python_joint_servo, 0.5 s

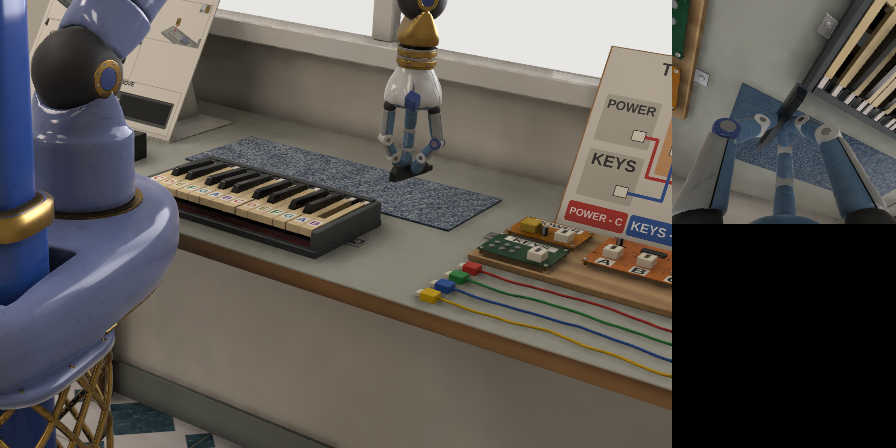R joints 13 46 -40 88 31 60 -136, 451 -332 97, -4 0 -100, 27 96 -1, 4, tips 0 -16 146, 5 5 146, -6 5 145. Torso joints 515. Base. Camera -1140 -750 611, 89 29 -35, 33 -94 5
arm.servo_j([0.232, 0.797, -0.706, 1.535, 0.538, 1.047, -2.373])
arm.gripper.move(0.004)
arm.move_thumb(0.000, -0.016, 0.146)
arm.move_index(0.005, 0.005, 0.146)
arm.move_middle(-0.006, 0.005, 0.145)
torso.move(0.515)
base.move(0.000, 0.000, 0.000)

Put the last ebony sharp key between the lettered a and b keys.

arm.servo_j([0.065, 0.601, -0.785, 1.937, 0.459, 0.901, -2.403])
arm.gripper.move(0.018)
arm.move_thumb(0.000, 0.006, 0.133)
arm.move_index(-0.020, -0.012, 0.124)
arm.move_middle(0.019, -0.011, 0.124)
